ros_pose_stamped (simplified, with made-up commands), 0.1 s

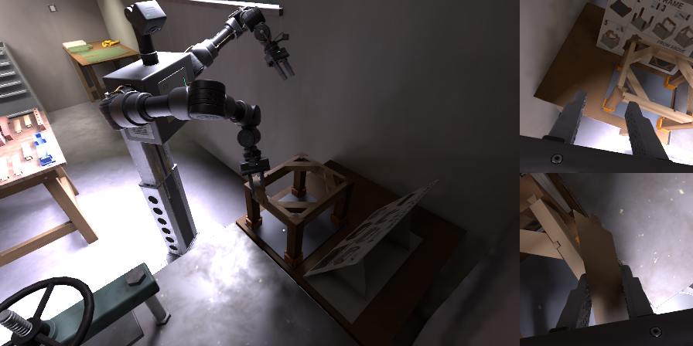R 544 -214 1116, 23 -36 -90, -84 -55 1, 32. L 561 256 1404, 62 -29 -73, -42 -91 0, 45. Base. Camera 782 -920 1801, -24 74 -63, 96 28 -4
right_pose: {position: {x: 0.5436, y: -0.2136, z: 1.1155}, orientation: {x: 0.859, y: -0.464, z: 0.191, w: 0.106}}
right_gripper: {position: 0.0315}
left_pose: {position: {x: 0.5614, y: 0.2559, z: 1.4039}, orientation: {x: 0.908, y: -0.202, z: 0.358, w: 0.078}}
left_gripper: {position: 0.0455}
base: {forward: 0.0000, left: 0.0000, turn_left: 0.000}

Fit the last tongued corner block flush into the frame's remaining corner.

right_pose: {position: {x: 0.5498, y: -0.1795, z: 1.1225}, orientation: {x: 0.814, y: -0.539, z: 0.181, w: 0.123}}
right_gripper: {position: 0.0000}
left_pose: {position: {x: 0.5615, y: 0.2557, z: 1.4041}, orientation: {x: 0.908, y: -0.202, z: 0.358, w: 0.078}}
base: {forward: -0.0001, left: 0.0000, turn_left: 0.000}
